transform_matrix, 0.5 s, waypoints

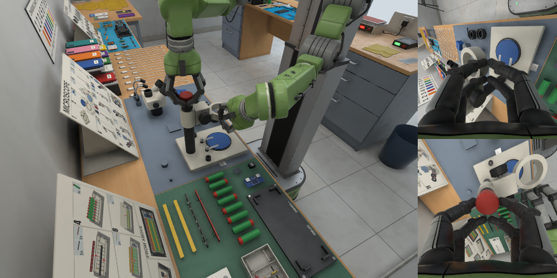R 557 167 256, -1 -1 -100, -94 34 0, 34, tips 19 -24 146, 18 25 146, -18 8 141, -18 -9 141. L 436 201 170, -1 -71 -71, 1 71 -71, 0, tips 19 7 146, 18 -7 146, -18 -7 146, -18 6 146. Base. Camera 724 672 614, -31 -65 -70, -90 43 0
right matrix: -0.343 -0.939 -0.007 0.557 -0.939 0.343 -0.007 0.167 0.010 0.004 -1.000 0.256; gripper: 0.034; thumb: 0.019 -0.024 0.146; index: 0.018 0.025 0.146; middle: -0.018 0.008 0.141; ring: -0.018 -0.009 0.141
left matrix: -1.000 0.008 -0.006 0.436 0.010 0.708 -0.706 0.201 -0.002 -0.706 -0.709 0.170; gripper: 0.000; thumb: 0.019 0.007 0.146; index: 0.018 -0.007 0.146; middle: -0.018 -0.007 0.146; ring: -0.018 0.006 0.146
base: 0.000 0.000 0.000

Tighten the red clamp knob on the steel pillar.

right matrix: -0.997 -0.081 -0.011 0.569 -0.081 0.997 -0.004 0.152 0.011 -0.003 -1.000 0.256; gripper: 0.019; thumb: 0.019 -0.015 0.143; index: 0.018 0.011 0.142; middle: -0.018 0.013 0.143; ring: -0.018 -0.014 0.143
left matrix: -1.000 0.008 -0.006 0.436 0.010 0.708 -0.706 0.201 -0.001 -0.706 -0.708 0.170; thumb: 0.019 0.004 0.145; index: 0.018 -0.003 0.145; middle: -0.018 -0.004 0.144; ring: -0.018 0.003 0.144
